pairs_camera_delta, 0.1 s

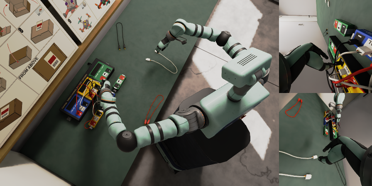R 131 -267 1403, -13 30 95, -85 47 -26, 10, tips 12 23 105, 13 56 106, 6 36 62. L -234 -46 1325, -66 -7 75, -40 88 -27, 8, tips 13 -24 105, 13 -54 105, 5 -37 62. Base. Camera 1333, 8 -37 -93

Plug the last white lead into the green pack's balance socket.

R: position x=+0 y=+0 z=+0 grip=+1 thumb thumb_x=-1 thumb_y=+0 thumb_z=+1 index index_x=+0 index_y=+0 index_z=+0 middle middle_x=+0 middle_y=+0 middle_z=+0 | L: position x=+7 y=-6 z=+2 rotation rx=-0.4 ry=-0.3 rz=-1.0 grip=-1 thumb thumb_x=+0 thumb_y=+0 thumb_z=+0 index index_x=+0 index_y=+0 index_z=+0 middle middle_x=+0 middle_y=+0 middle_z=+0 | base forward=+0 left=+0 turn_left=+0.0
